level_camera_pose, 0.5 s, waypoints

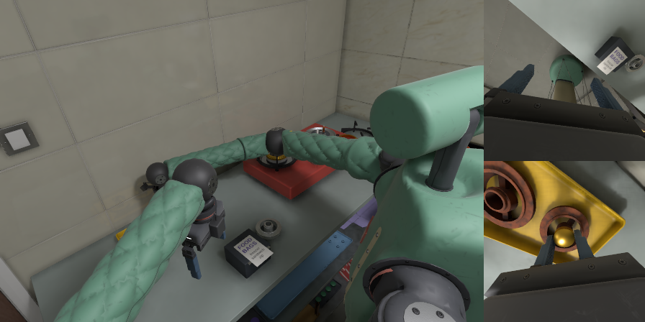R -356 817 892, 0 100 0, 9 0 100, 38. L -117 544 461, 0 100 0, 40 0 91, 110. Base. Camera 863, -4 54 84, 100 7 0
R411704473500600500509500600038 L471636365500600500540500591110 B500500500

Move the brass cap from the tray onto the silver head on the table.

R413697472501600500509500600000
